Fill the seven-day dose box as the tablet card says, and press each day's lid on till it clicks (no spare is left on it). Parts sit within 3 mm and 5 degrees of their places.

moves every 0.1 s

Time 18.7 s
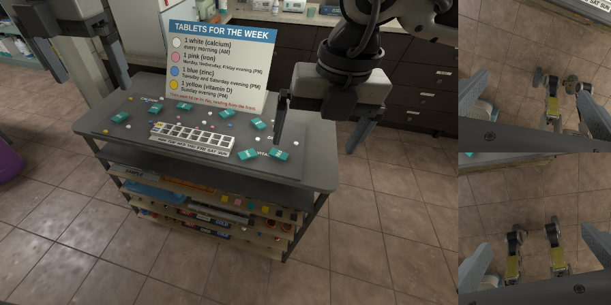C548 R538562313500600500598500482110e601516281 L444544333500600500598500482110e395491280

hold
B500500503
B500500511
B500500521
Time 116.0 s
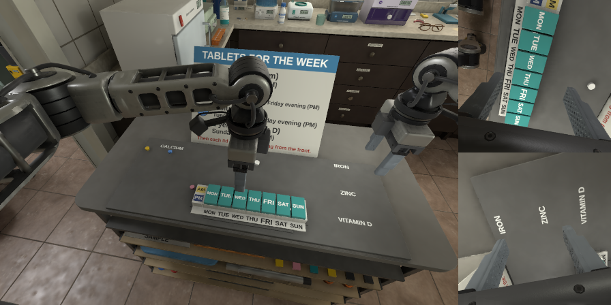C548 R588591331500600500483500401068e618534265 L509591321500600500517500599076e438542314

done
